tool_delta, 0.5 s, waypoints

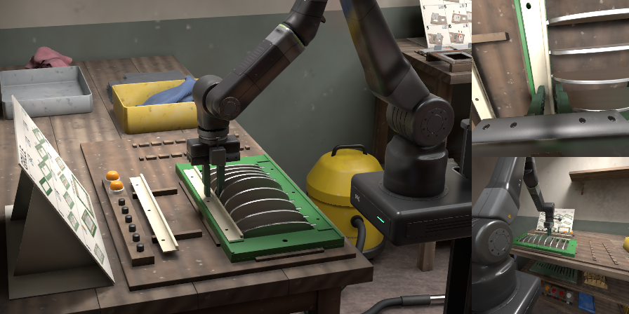R -47 712 1622, 0 100 0, 96 0 29, 18. Base. Camera 1625, 0 36 93, 100 0 0

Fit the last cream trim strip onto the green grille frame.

R502462472 B500500500
